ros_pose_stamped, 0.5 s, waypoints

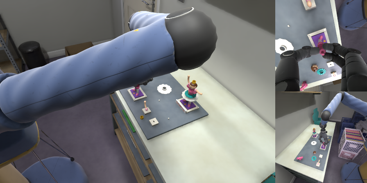R 694 -107 89, -6 8 -100, -84 53 9, 6, tips 0 -15 157, 15 13 159, -15 15 160. Camera 252 -729 764, 42 59 -69, 82 -57 1
pose: {position: {x: 0.6936, y: -0.1065, z: 0.0885}, orientation: {x: 0.481, y: -0.876, z: -0.047, w: 0.006}}
gripper: {position: 0.0064}
thumb: {thumb_x: 0.0000, thumb_y: -0.0152, thumb_z: 0.1575}
index: {index_x: 0.0152, index_y: 0.0129, index_z: 0.1594}
middle: {middle_x: -0.0152, middle_y: 0.0146, middle_z: 0.1600}

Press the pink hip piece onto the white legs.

pose: {position: {x: 0.6930, y: -0.1065, z: 0.0808}, orientation: {x: 0.481, y: -0.876, z: -0.047, w: 0.006}}
gripper: {position: 0.0000}
thumb: {thumb_x: 0.0000, thumb_y: -0.0018, thumb_z: 0.1491}
index: {index_x: 0.0152, index_y: 0.0015, index_z: 0.1530}
middle: {middle_x: -0.0152, middle_y: 0.0012, middle_z: 0.1526}
